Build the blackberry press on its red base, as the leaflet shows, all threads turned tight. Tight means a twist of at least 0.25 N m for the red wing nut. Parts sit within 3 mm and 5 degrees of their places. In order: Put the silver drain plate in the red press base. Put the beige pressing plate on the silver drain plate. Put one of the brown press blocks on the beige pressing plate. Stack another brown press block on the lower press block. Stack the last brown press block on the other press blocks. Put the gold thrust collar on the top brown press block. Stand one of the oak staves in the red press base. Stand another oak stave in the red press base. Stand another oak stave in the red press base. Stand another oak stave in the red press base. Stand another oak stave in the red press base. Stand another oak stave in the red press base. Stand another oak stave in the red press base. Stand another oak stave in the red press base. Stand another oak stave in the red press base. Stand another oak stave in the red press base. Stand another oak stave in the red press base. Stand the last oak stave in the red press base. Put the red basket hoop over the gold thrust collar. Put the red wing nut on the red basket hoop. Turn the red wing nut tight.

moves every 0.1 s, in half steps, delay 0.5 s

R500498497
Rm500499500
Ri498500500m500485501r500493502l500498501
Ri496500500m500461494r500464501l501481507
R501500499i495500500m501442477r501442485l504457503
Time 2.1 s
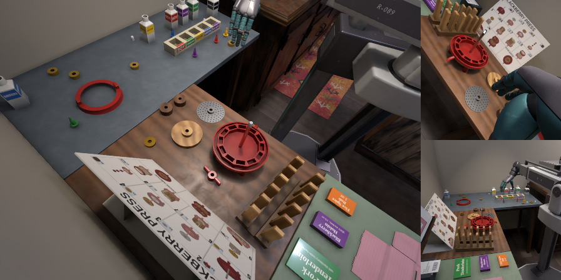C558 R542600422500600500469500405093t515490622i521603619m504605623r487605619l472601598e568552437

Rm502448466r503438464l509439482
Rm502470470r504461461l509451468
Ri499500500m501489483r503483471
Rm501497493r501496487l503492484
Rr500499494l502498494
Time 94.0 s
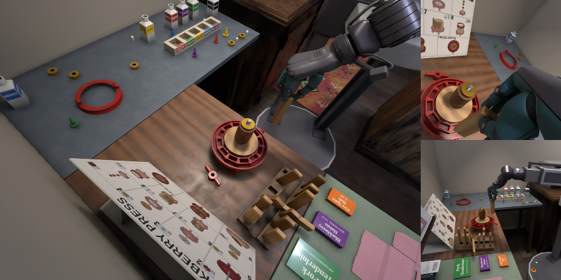C558 R561592346501600498401501514007t515536622i523558622m506558622r492528571l484530562e607546364

R442530510501536501500
R454546510500536500500
R466558507500536500500
R479564505501536501500
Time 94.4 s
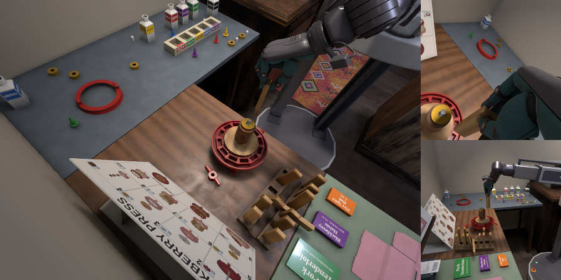C558 R547589350501600499407501538007t515536622i523558622m506558622r492528571l484530562e592542360

R489566503503534500500
R495562503501526499500
R497552500500518500500
R499530499
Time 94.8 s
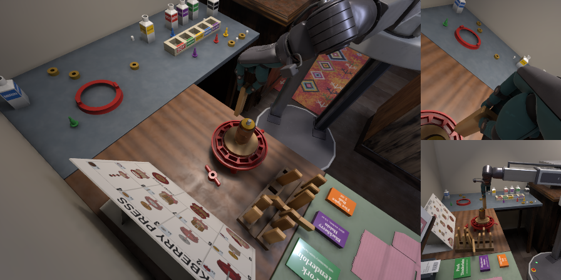C558 R534595352500600498422501562007t515536622i523558622m506558622r492528571l484530562e577547354

R500508497500502500500
hold
R500498500
hold
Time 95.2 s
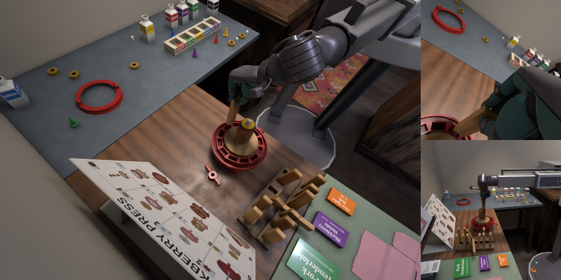C558 R531611354500600499441501580007t515536622i523558622m506558622r492528571l484530562e570559350

hold
R500502497501498501500
R500506494502498504500
R500508494
R500510497
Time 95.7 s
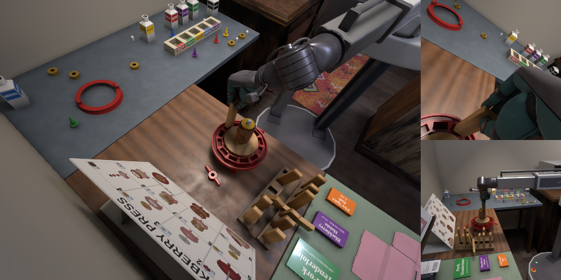C558 R531613354500600499443501582007t515536622i523558622m506558622r492528571l484530562e569563349

R500518500
R500522500
R500520497
R500516497
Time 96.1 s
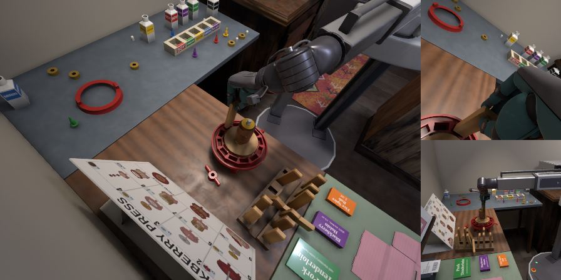C558 R531614353499600500442499581007t515536622i523558622m506558622r492528571l484530562e570563348

R501510499
hold
hold
hold
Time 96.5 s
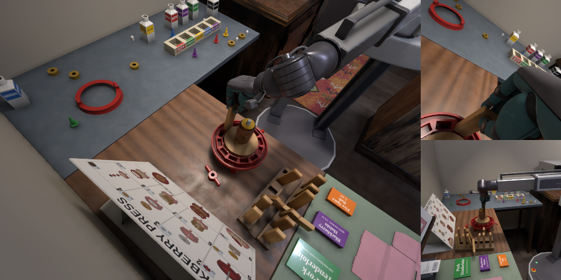C558 R531618353498600500442499581007t515536622i523558622m506558622r492528571l484530562e570567348

R499500499501500501500t501511496i499495499m500494498r500500499l500500501
R499502499t500501500i500499500m500501500r500500501l500500501
Rt500499500i500501500r500500499l501500500
R501500499r500500499l501500500
Rt500500499i500501500m500501499r500500499
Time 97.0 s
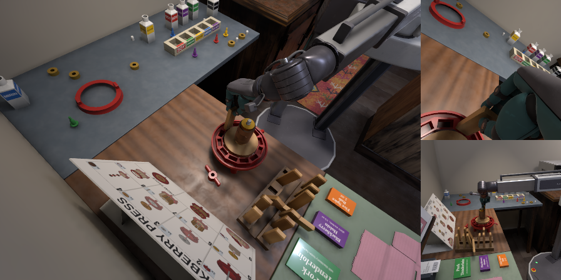C558 R531620353498600500442499581007t515536622i523558622m506558622r492528571l484530562e570569348

R499496499t500499500i500501501m500501500
R499476499t500496500i500506501m500505500l500500501
R501454499500498500500t500492500i500510501m500508500r499501502l499500503
R504446496500486500500t500494500r499501503l499502506
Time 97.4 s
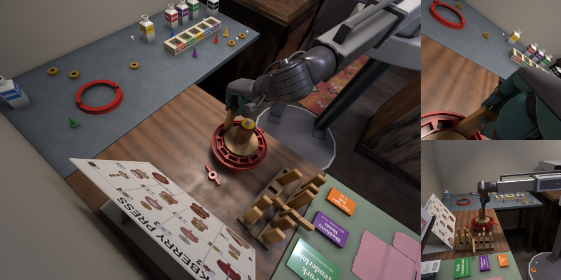C558 R531620353498600500442498581010t515534622i523559622m506560623r492528571l484530562e570569348

R509448490501474499500i500505500l499502505
R519456479503468497500r500501503
R527466473503466497500i500500499r500501502l500501502
R534478466503464497500r500501502l500501502
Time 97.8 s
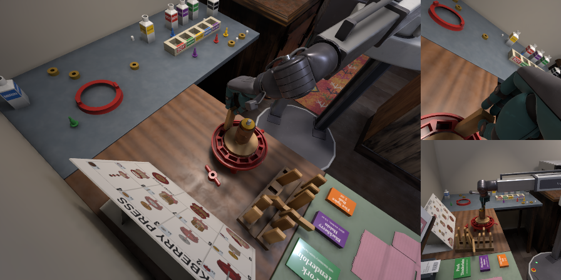C558 R530617353498600500442498581014t515532622i523561623m506561623r492528571l484529562e570567348

R536490463503464497500r500501502l500501502
R536498460501464499500l500501502
R536504460501464499500l500501502
R539508460501464499500
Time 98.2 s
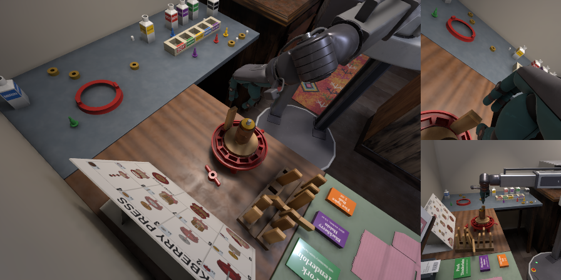C558 R534605350499600501427499568028t515526622i523570623m506568622r492530576l482531567e574557349

R540512458503464497500
R541516454503464497500l500500501
R543518452503462500500
R534516466503464500500
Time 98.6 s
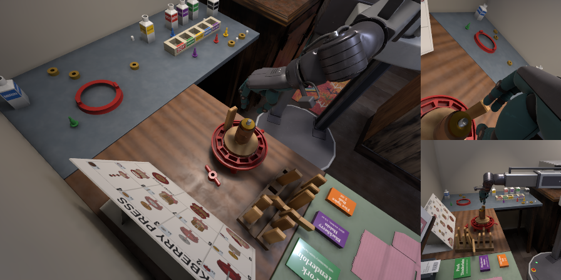C558 R542604342500600503411499545028t515526622i523569623m506569622r492531578l482532569e585555348

R523512475501464499500
R529516467501464499500
R543522455503464500500
R544522454503464500500
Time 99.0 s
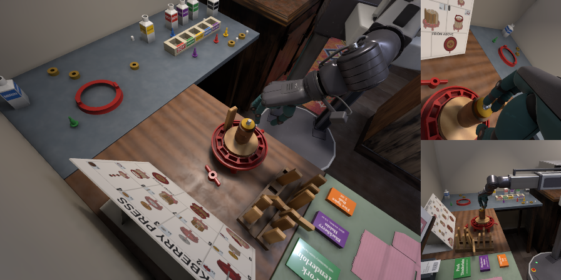C558 R551606333500600505402499519028t515526622i523569623m506569622r492531578l482532570e594557347

R539522460503464500500
R535522461503464500500
R535520461503464500500
R536520463503464500500
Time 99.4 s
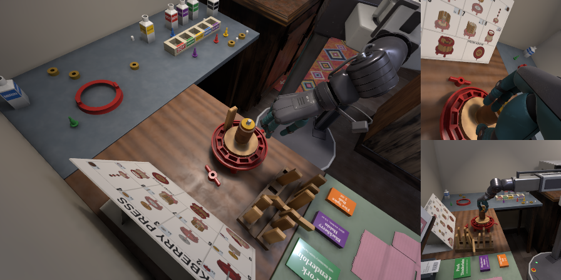C558 R558610326499600508400499491028t515526622i523569623m506569622r492531578l482532570e601559347

R536522463501464501500
R536522463501464501500
R534522466501466501500
R524520473501472501500
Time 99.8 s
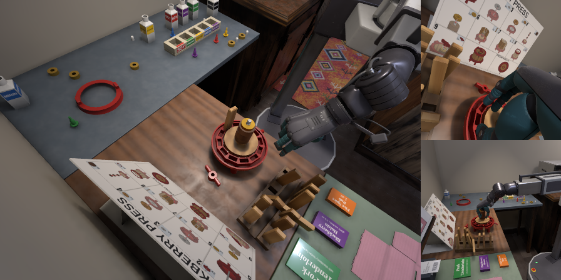C558 R566615317496599510407500464028t515526622i523569623m506569622r492531578l482532570e608563345

R516518482501480499500
R507510493500490500500
hold
R499500499
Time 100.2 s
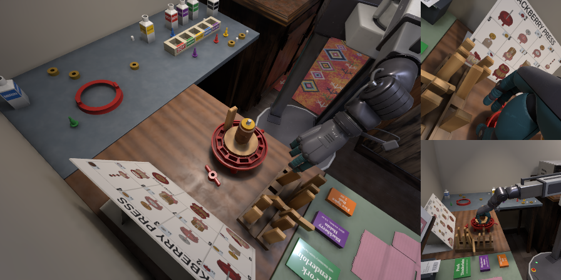C558 R574619310492599511418500442028t515526622i523569623m506569622r492531578l482532570e612567343

hold
R499504499t500501500
R496516502t500505500i500497500m500496500
R495530503500500497500
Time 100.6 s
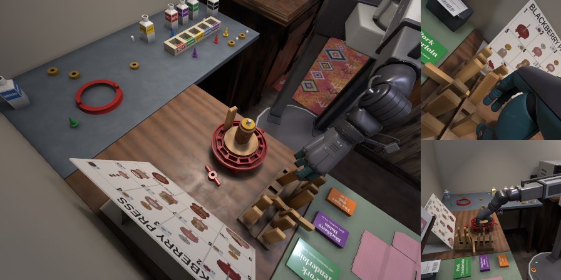C558 R578622306490599510428500430028t515526622i523569623m506569622r492531578l482532570e614570342

R495534503t500504500i500497500
R495532503t500504500i500497500m500496500
R496518502t500504500i500497500
Rt500504500i500497500m500496500
R500500500500502500500t500504500i500497500m500496500
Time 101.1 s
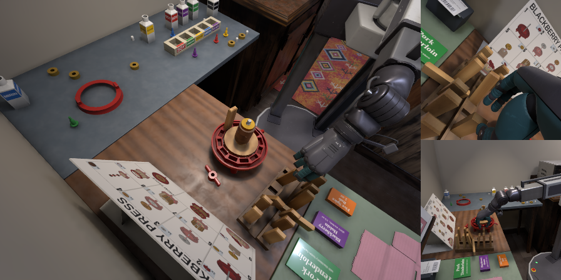C558 R577624306490599510428500430026t515527622i523569623m506568622r492531578l482532570e614572343

Rt500503500i500496499m500496500
R501502499500500500500t500499500m500501500
Ri500497500
R499500499t500501500i500502501m500499500
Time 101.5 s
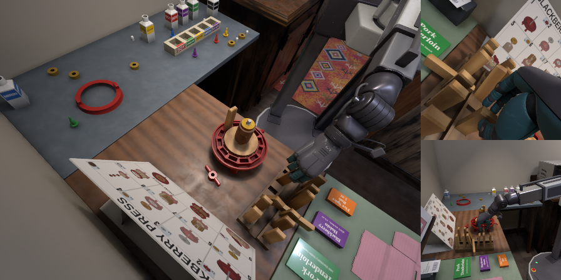C558 R576630306491599510428500430016t515533622i523565623m506563622r492531578l482532570e612576343

Rt501510497i499500500m500495499r500500498l501500499
Rt502518493i499496498m500491496r500499496l501499496
Rt503523490i499491498m499488495l502499496
Rt502520491r500499496l502499496
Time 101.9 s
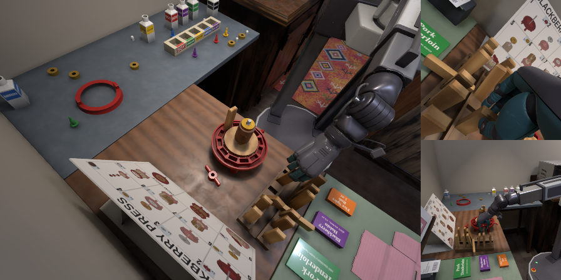C558 R576630306491599510428500431011t515535622i523561622m506560623r492531578l482532570e613577343

Rr500499496l502500496
Ri499491497m500488494r500499496l501499496
Ri499492497r500499496l501499496
Rr500499496l500499496
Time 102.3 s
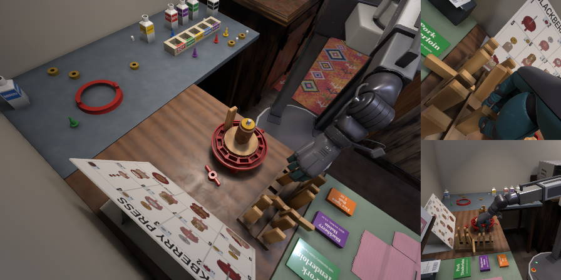C558 R576630306491599510428500431009t515537622i523561622m506560623r492531577l482532569e612576343

Rr500499496l501499502
Rl501499503
Rl501500503
hold
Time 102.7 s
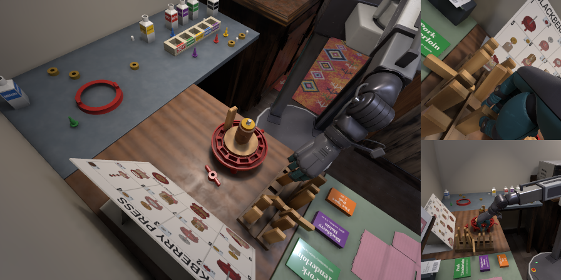C558 R576630306491599510428500431008t515537621i523560622m506560623r492530573l484531563e612577343

Rl501500502
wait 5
R500476500
R494450500
R469440502
R439442505500504500500
R416454500499514499500
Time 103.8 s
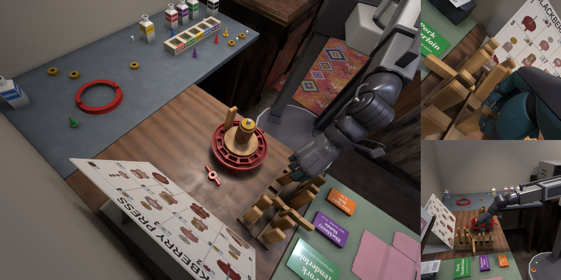C558 R576630306491599510428500431008t515537621i524561622m506560622r492528570l484529562e612577343

R406468494497526497500
R410480492497534497500
R420486493496536499500
R426488493496536499500
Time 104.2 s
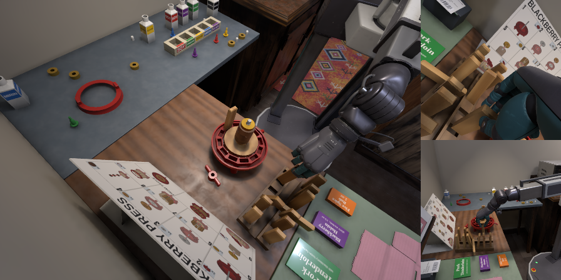C558 R574621307491599510428500431008t515537621i524561622m506560622r492528570l484529562e610569343

R427490494497536500500
R425490503497538500500
R427490510496538499500
R443492513496536499500
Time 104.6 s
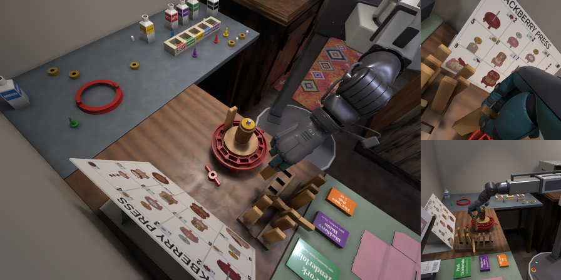C558 R555614306495599509417501444008t515537621i524561622m506560622r492528570l484529562e595563339

R460494521496536502500
R464492543496536502500
R465490563497534500500
R476492572497534500500
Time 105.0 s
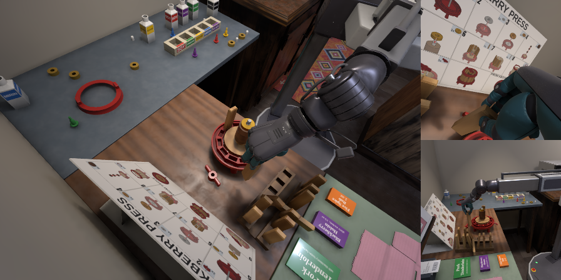C558 R539611306498600507405501470008t515537621i524561622m506560622r492528570l484529562e582561332

R488496573496536502500
R500498572496538502500
R504500576497536500500
R503504583499530501500
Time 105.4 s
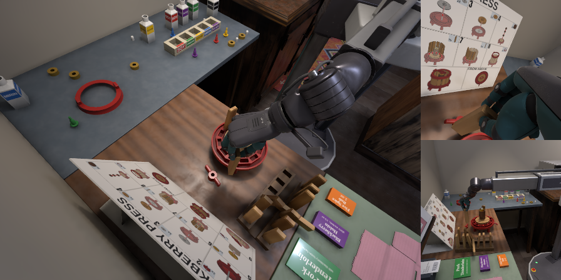C558 R528609311500600504400500497008t515537621i524561622m506560622r492528570l484529562e573559331

R499510588499524501500
R494518570500514500500
R489526542
R492518517
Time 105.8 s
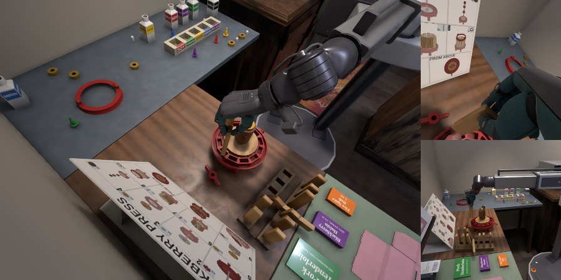C558 R525608327500600500403500525008t515537621i524561622m506560622r492528570l484529562e571559341

hold
hold
R500500497
hold
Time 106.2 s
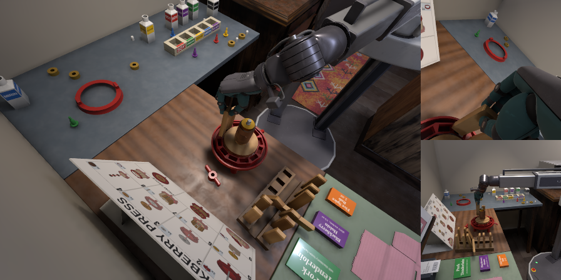C558 R525611345500600498409501542008t515537621i524561622m506560622r492528570l484529562e571561353

R505502494504496501500
R509504490507494501500
R509504490507494501500
R507502493504494501500
R503506497
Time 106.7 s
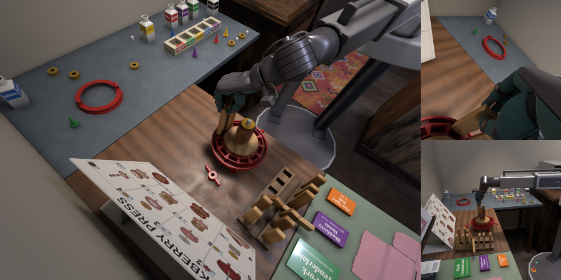C558 R524613347500600498409500542008t515537621i524561622m506560622r492528570l484529562e570562355

R501510499
R499518499
R499522499
R500522500
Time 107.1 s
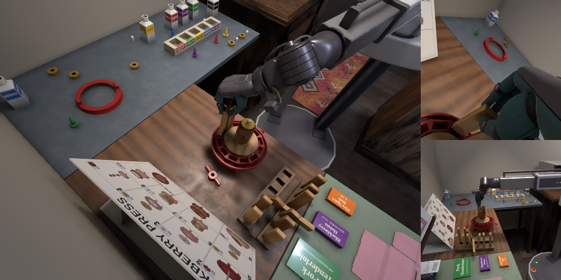C558 R525614346499600502408498539008t515537621i524561622m506560622r492528570l484529562e572564353

R501518499
hold
hold
hold
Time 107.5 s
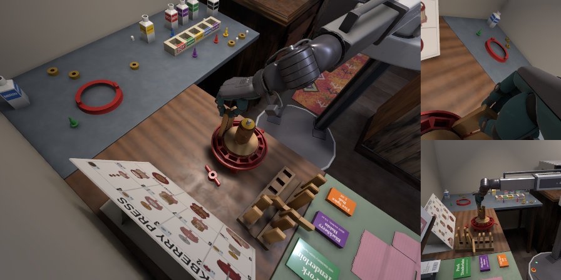C558 R525616346499600503407498537008t515537621i524561622m506560622r492528570l484529562e572566353

R500502500t501510496i499496499m500494497r500500499l500500501
Rt500501500i500501500m500501500r500500501l501500500
Rt500499500r500500499l501500500
R500500497r500500499l501500500
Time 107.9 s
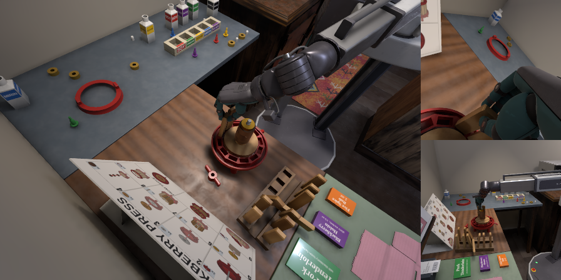C558 R525620346499600503407498537008t515537621i524561622m506560622r492528570l484529562e572569353

Rt500499500i500501500m500501500r500500499
R500496497t500499500
R500476500t500495500i500505500m500505500r499500500l500500501
R500456497500498500500t500491500i500508501m500507500r499501503l499501504
R508450483500488500500i500508501
R516456464500476500500r500501503l499503506
R523474448500468500500i500501500r500501503
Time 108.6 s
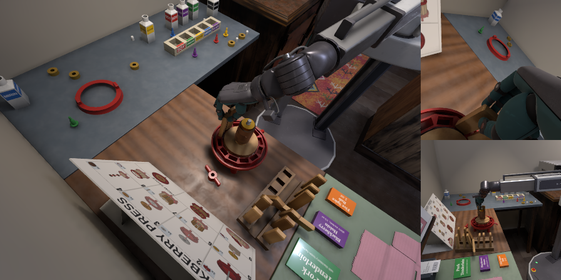C558 R525620346499600503407498537012t515535622i524562622m507562623r492528571l484529562e572569353

R528492436499464499500i500499500l500501503
R530502430499462499500i500498500r500501502l500501502
R530508428499462499500i500498500l500501502
R534516423499464499500l500501502
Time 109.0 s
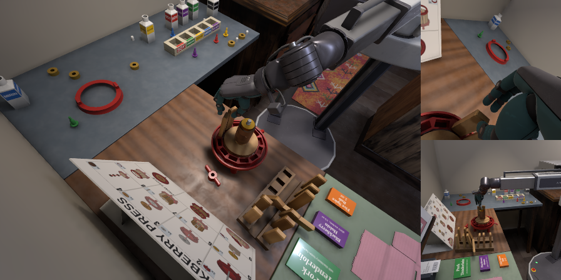C558 R526612344499600503406498533026t515528622i524570623m507568623r492529573l483529564e573562353

R534520423497466500500l500501502
R528518433497466500500
R523516445499464499500
R525518442499464499500
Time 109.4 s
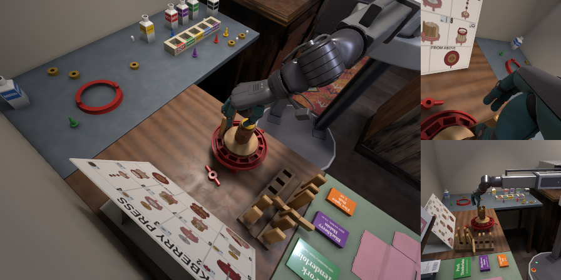C558 R532609331499600502400498508028t515526622i524570623m507569623r492530577l482531568e579559348

R529520432499464499500
R530522430499464499500
R529524432499464499500
R528524433497464497500
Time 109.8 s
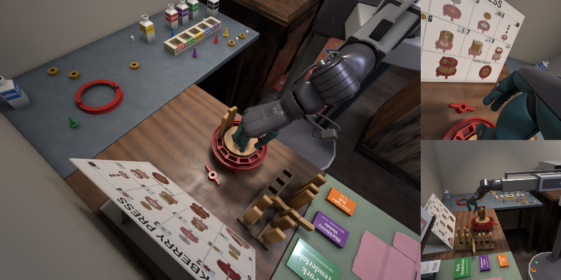C558 R539612316498600501402499481028t515526622i524569623m507569623r492531578l482532570e583562341

R525524439500466497500
R520524454500472497500
R514520467499480499500
R506512484499490499500
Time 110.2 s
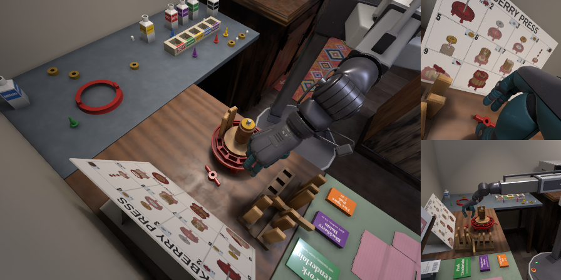C558 R545616302499600500411499455028t515526622i524569623m507569623r492531578l482532570e585566335

R503504494
hold
R500500500
hold
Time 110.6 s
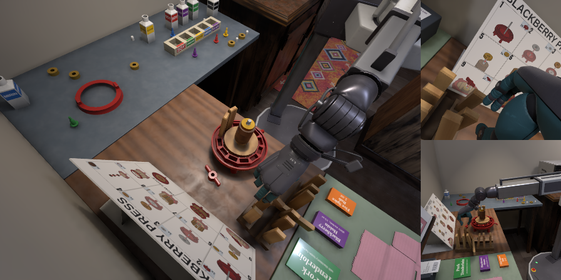C558 R550622289500600500425500434028t515526622i524569623m507569623r492531578l482532570e585570328

hold
R500516500t500503500i500496500m500496500
R500530500t500504500i500494500m500495500
R499532499t500504500i500494500m500495500
R499526499t500504500i500494499m500495500
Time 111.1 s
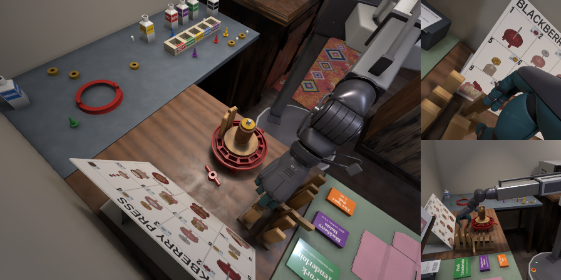C558 R551623287501600500428500431028t515526622i524569623m507569623r492531578l482532570e584571327

R500516500500498500500t500504500i500494499m500495500
R500506500m500495500
Rt499504500i500498500m500495500
Rt499501500i500497499m500495500
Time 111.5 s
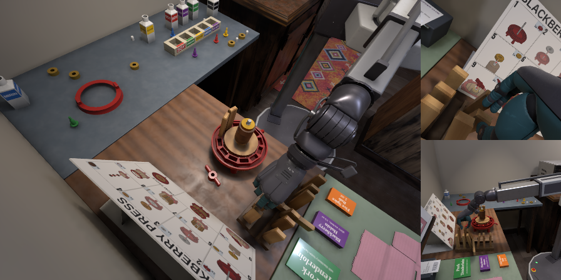C558 R551627287501600500428501431021t515529622i524565623m507565623r492531578l482532570e584574327

Rt500499500i500495499m500499500
Rt500502499i499500500m500498499
Rt501512497i499498500m499495498r500500498l501500499
Rt502520493i498495499m499491496r500499496l501499496
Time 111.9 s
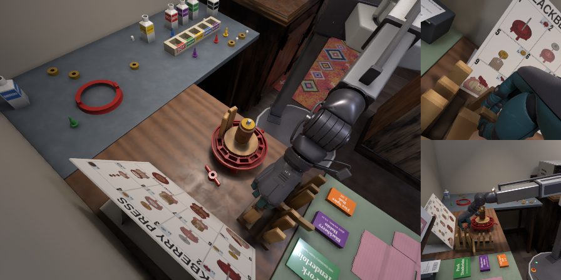C558 R551630287501600500429500430012t516533622i524559622m507560623r492531578l482532570e584577327

Rt503524490i498489497m499489495
Rt502522490m499488494r500499496l502499496
Ri498489496r500499496l502498497
Rm499488494
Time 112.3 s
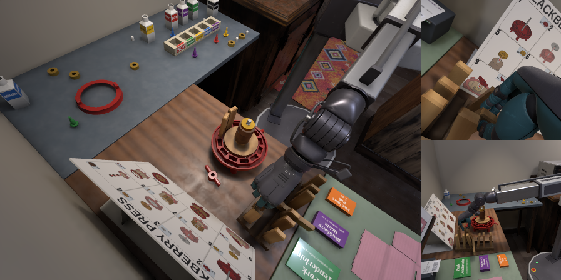C558 R551630287501600500429500430011t515532622i524558622m507558623r492531578l482532570e584577327

hold
hold
hold
hold
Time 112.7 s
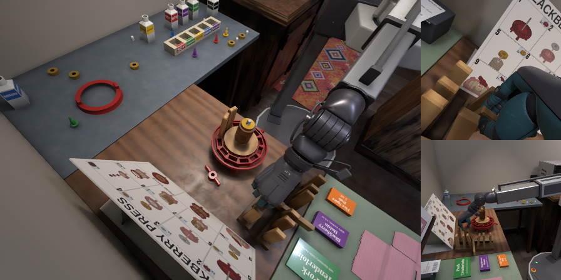C558 R551630287501600500429500430007t515535622i523557622m506557623r492530574l483531565e584577327

hold
hold
hold
hold
R500476500
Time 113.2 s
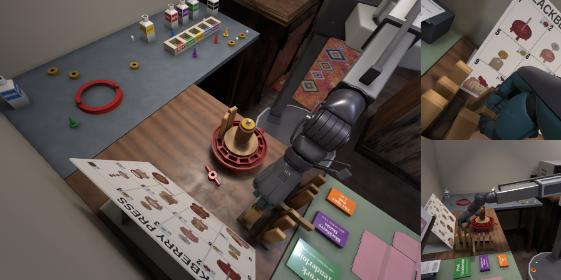C558 R551630287501600500429500430007t515535621i523558622m506557623r492529572l484530563e584577327

R495454503500502500500
R471450520500512500500
R445452537499522501500
R426460544501526501500
R417468544501528501500
R422472551500526500500
R435474560499524501500
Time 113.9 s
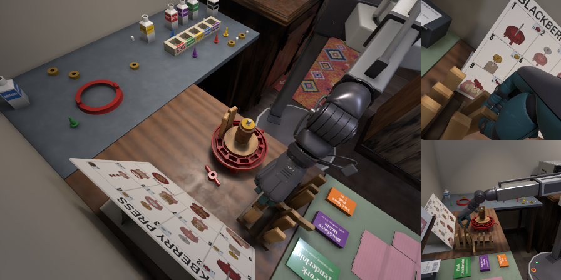C558 R550624288501600500427500431007t515535621i523558622m506557623r492529572l484530563e584573328

R453478568500524503500
R470482575501524501500
R482484586501526501500
R489486595501528501500
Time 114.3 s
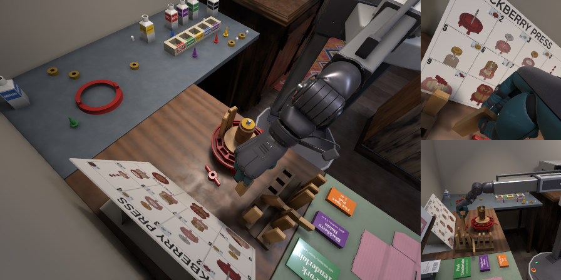C558 R534616297500600499415500447007t515535621i523558622m506557623r492529572l484530563e574566332

R494492597501528501500
R492500592501526501500
R492514566501520501500
R492524541501514501500
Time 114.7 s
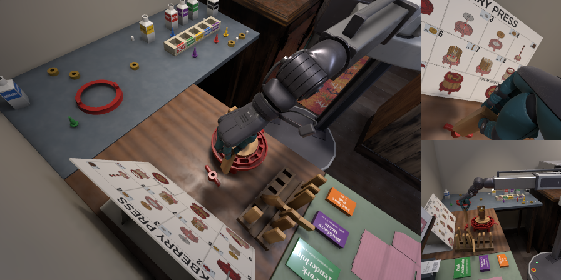C558 R525611313500600499407499464007t515535621i523558622m506557623r492529572l484530563e568561342

R495518517500508500500
hold
hold
hold
